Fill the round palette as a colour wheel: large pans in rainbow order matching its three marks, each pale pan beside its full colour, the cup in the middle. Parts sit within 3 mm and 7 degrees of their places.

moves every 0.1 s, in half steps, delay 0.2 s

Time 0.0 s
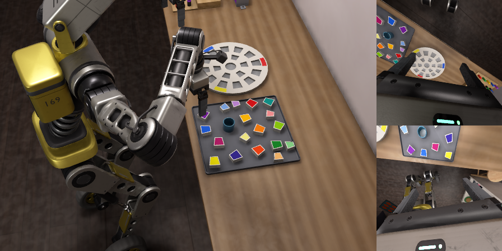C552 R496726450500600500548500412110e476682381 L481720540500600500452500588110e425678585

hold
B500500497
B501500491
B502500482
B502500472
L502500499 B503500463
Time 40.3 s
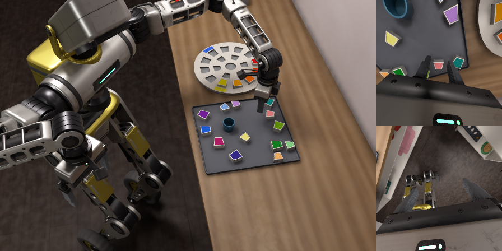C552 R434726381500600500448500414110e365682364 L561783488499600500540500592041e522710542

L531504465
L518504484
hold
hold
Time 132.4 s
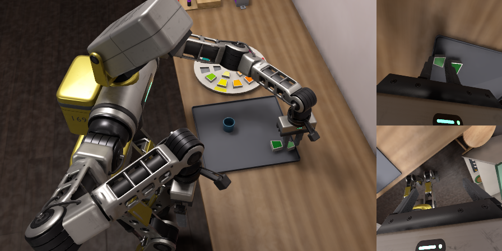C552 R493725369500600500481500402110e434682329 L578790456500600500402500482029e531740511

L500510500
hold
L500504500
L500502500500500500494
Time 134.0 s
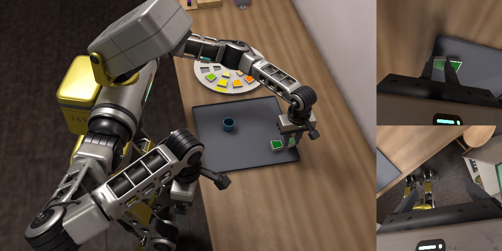C552 R493725369500600500481500402110e434682329 L577785458500600500402500482026e531738513

L454484576
L446492592
L441496599
L438500601
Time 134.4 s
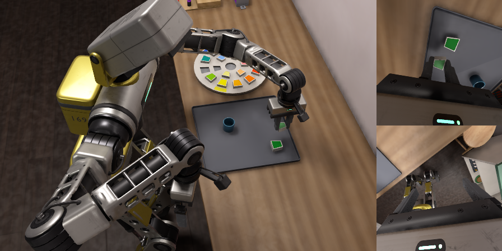C552 R494725369500600500481500402110e434682329 L567781474501600500402500482026e526739532

L438502604
L438502604
L438500604
L439500603500502500500
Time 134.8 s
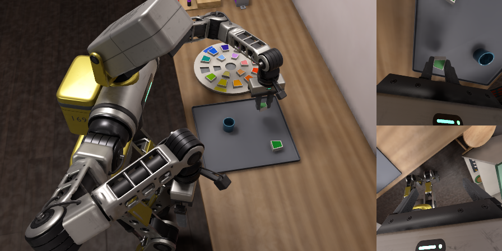C552 R494725369500600500481500402110e434683329 L554781496500600500402500482026e512737555

L439500603
L439500603
L438500604
L438502604
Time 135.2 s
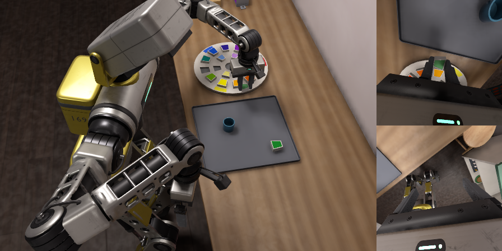C552 R493725369500600500481500402110e434682329 L540781519501600500402501483026e491725573

L439504603
L445506593
L452508583
L463510565
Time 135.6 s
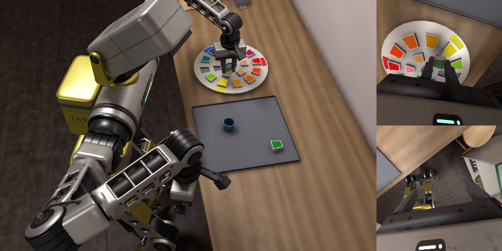C552 R493725369500600500481500402110e434682329 L527782541501600500402501483026e469704579

L473510545
L487506522
hold
hold
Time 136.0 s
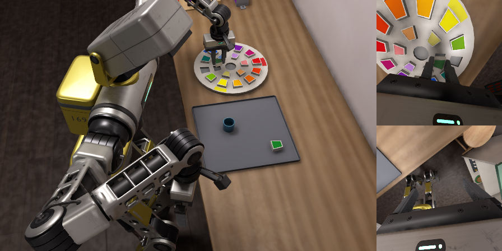C552 R493725369500600500481500402110e434682329 L521783551501600500402501483026e462696578

hold
hold
L500516500500502500500
L497532500
L497534500
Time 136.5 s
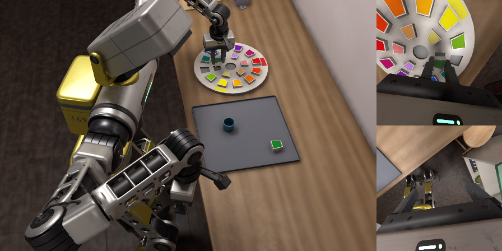C552 R493725369500600500481500402110e434682329 L521785551500600500401500483026e462696578

L500524500
L500516500
L500510500500500500510
L500504500500500500508
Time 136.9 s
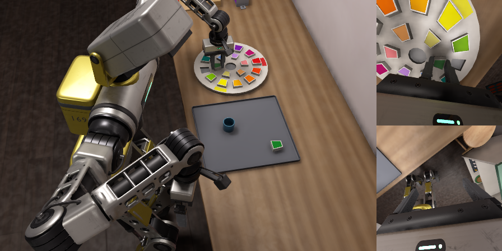C552 R493725369500600500481500402110e434682329 L520791551500600500401500483026e465698579

hold
hold
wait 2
L500484500
L500468497
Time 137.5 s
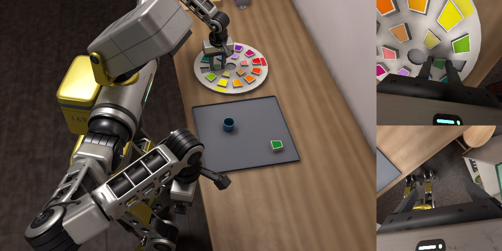C552 R493725369500600500481500402110e434682329 L520791551500600500401500483034e465698579

L508464481
L519470461500500500507
L531480437
L542488416
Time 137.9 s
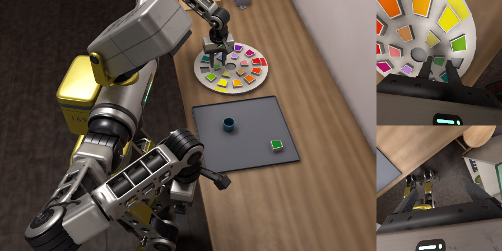C552 R493725369500600500481500402110e434682329 L521785549501600500401501483037e465698579

L552496399500502500500
L556500388
L557500385e609614456
L557500385500502500500e612596436
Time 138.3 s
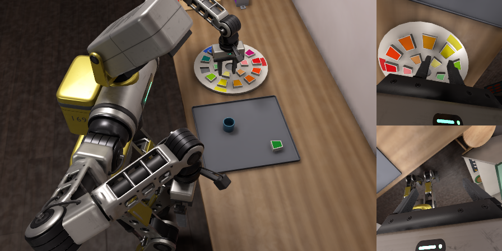C552 R493725369500600500481500402110e434682329 L531783529500600500401500484041e483719577

L557500383
L557500383
L556500384
L554500382500502500500
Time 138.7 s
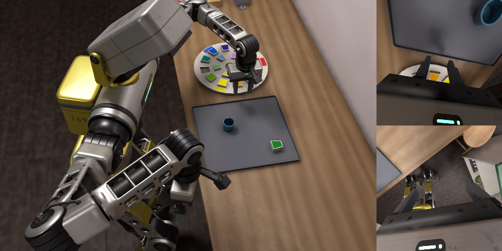C552 R494725369500600500481500402110e434683329 L544782503500600500401500485041e507737560

L557502383
L556502384499502498500e563500393
L550504393e553484403
L545504407499502498500
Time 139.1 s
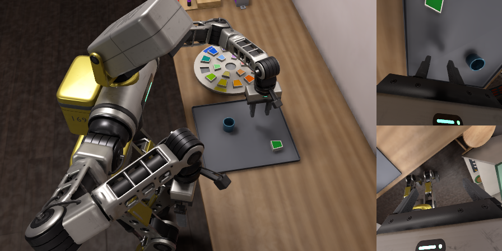C552 R494725369500600500481500402110e434682329 L557783478499600501401499486041e524741536

L535506429
L524504452
L512504476
hold
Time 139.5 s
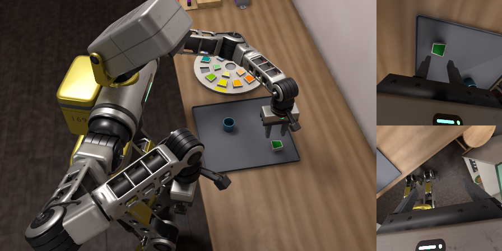C552 R494726369500600500481500402110e434682329 L566783459500600501401500486041e530739519

hold
hold
L500518500
L500536500
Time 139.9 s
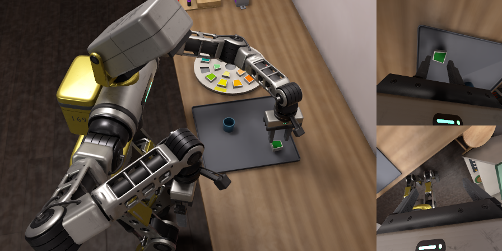C552 R493725369500600500481500402110e434682329 L567784457500600500401500487041e530739519

L498540501
L499532498
L500518500
hold
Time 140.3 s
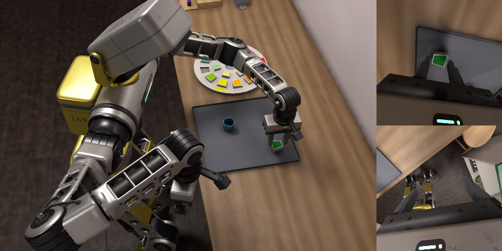C552 R494725369500600500481500402110e434683329 L566791457500600500401500487041e529742519

hold
L500500500500500500489
hold
hold
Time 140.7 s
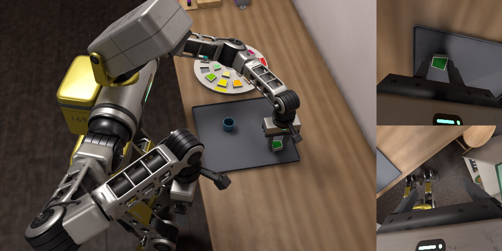C552 R493725369500600500481500402110e434683329 L566792457500600500401500487040e529742519

hold
hold
L500500500500500500496
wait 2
L500478500
L498458504
L489454518
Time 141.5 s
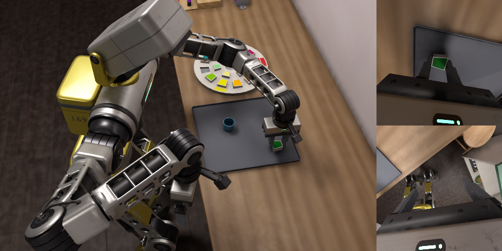C552 R494725369500600500481500402110e434683329 L566790457500600500401500487033e529742519

L477460537
L462472563
L448484584
L437492599500498500500
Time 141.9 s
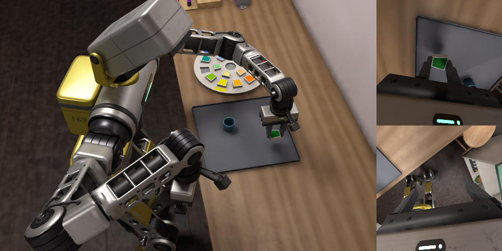C552 R494725369500600500481500402110e434683329 L561782465501600500401501487033e528739528

L430496610
L428500614
L429502615500498503500
L429500615
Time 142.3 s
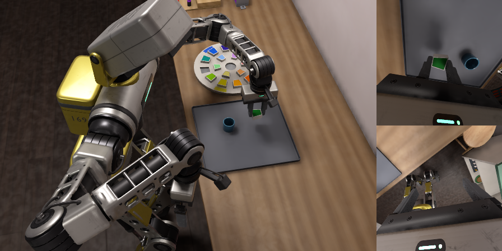C552 R493725369500600500481500402110e434683329 L547780489501600500401501486033e514737553

L428500614
L428500614501498502500
L429500615
L429502615
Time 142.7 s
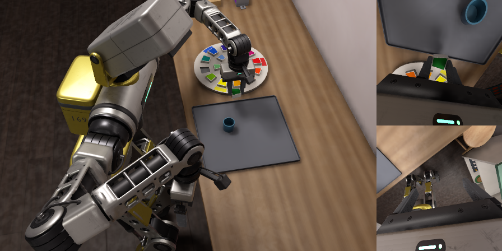C552 R493725369500600500481500402110e434683329 L531781514501600500401500484033e490723574

L429504613
L435506603500498500500
L444508592
L457510572e436452485
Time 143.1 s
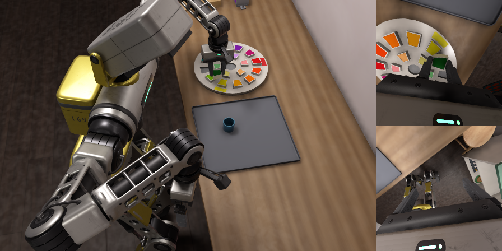C552 R493725369500600500481500402110e434683329 L515782538500600499401500484033e462698579

L470510550
L486506525
hold
hold
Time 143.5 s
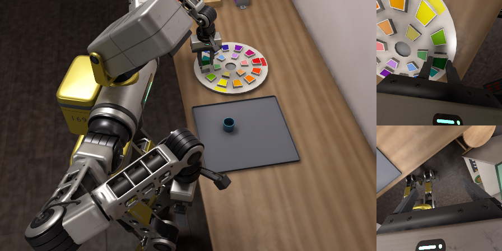C552 R493725369500600500481500402110e434682329 L508783550501600499401500483033e452690576

L500500500
L500502500
L500516500
L499530498
L498532501
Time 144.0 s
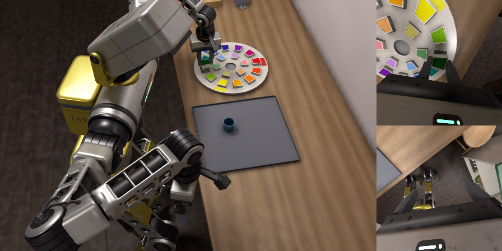C552 R493725369500600500481500402110e434682329 L508785550500600500401500483033e453691576

L500524500
L500516500
L500510500500500500510
L500504500500500500508
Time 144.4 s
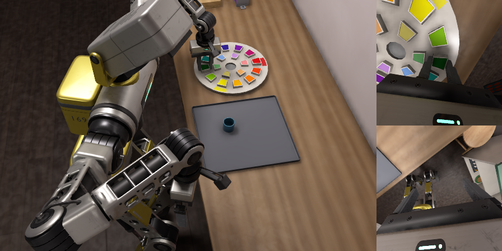C552 R493725369500600500481500402110e434682329 L508791550500600500401500483033e456693577

hold
hold
hold
hold
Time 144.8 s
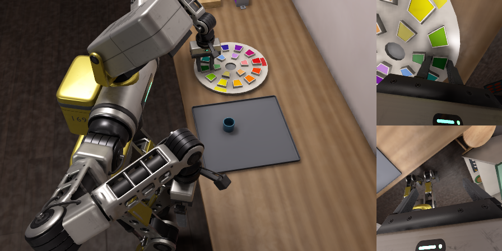C552 R493725369500600500481500402110e434682329 L508791550500600500401500483041e457693577

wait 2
L500484500
L500466497
L511456484
L525456466500500500507
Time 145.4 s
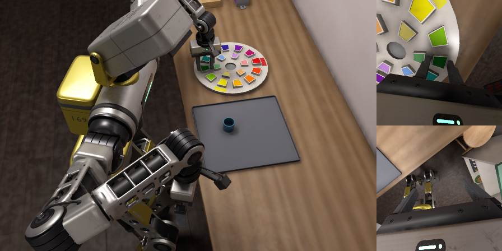C552 R493725369500600500481500402110e434682329 L508787550500600500401500483041e455692577

L541468442
L550480420
L554490402
L552496389
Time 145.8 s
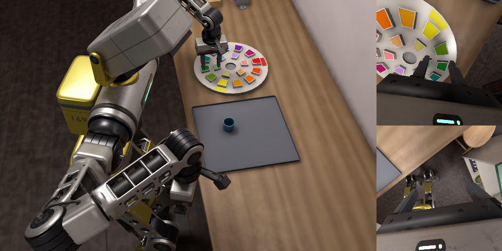C552 R493725369500600500481500402110e434682329 L516780538500600500401500484048e463699579

L546500381
L537500375e625616454
L526502374
L516502374
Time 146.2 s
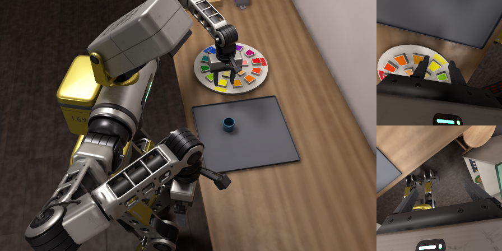C552 R494725369500600500481500402110e434682329 L526779512500600500401500483048e489724574

L504502382
L497502395500500500500
L493504420e557522433
L495504446e538498457
